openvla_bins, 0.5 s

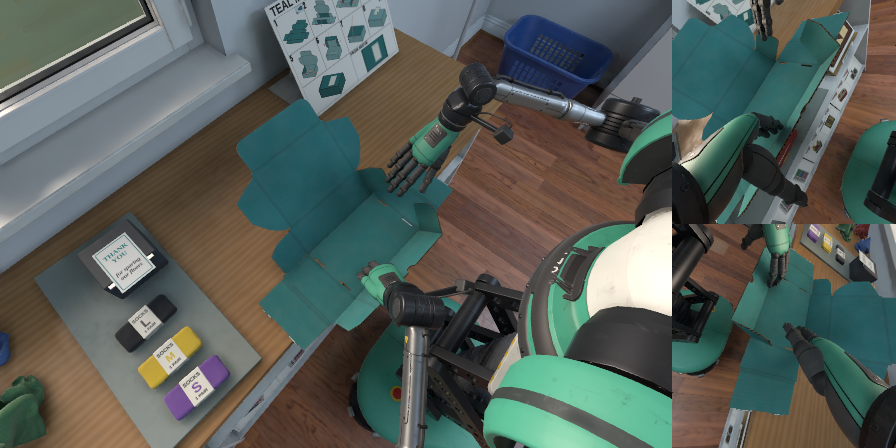R 223 -124 809, 23 31 92, -83 56 1, 30, tips 56 104 74, 27 144 96, 4 154 102, -18 145 97, -40 123 85. L 110 156 750, 2 56 83, 31 78 -54, 96, tips 15 12 123, 21 -106 124, 4 -107 126, -13 -107 122, -28 -105 102. Base. Camera 1545, 3 -46 -89

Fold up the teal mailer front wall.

80 166 164 141 122 85 79 128 128 128 128 128 128 128 128 128 128 128 128 128 128 128 128 128 128 128 128 128 255 128 128 128 128 128 128 128 128 128 128 128 128 128 128 128 128 128 128
